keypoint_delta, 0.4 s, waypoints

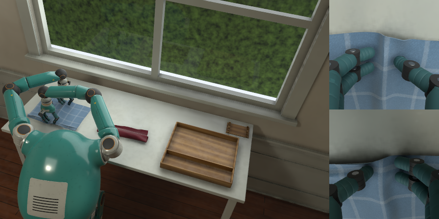R -609 1385 1370, -1 100 1, -96 -1 28, 28, tips 0 -23 145, 12 22 146, -12 22 146. L -559 1385 1552, -1 100 1, 96 1 -28, 25, tips 0 22 145, 12 -20 147, -12 -21 146. Base. Camera 1403, 5 67 74, 100 -8 0

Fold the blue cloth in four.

R500503500487500504510500497t500506500i500495500m500494500 L500504500485500503511500496t500493500i500508500m500507500 B500500500
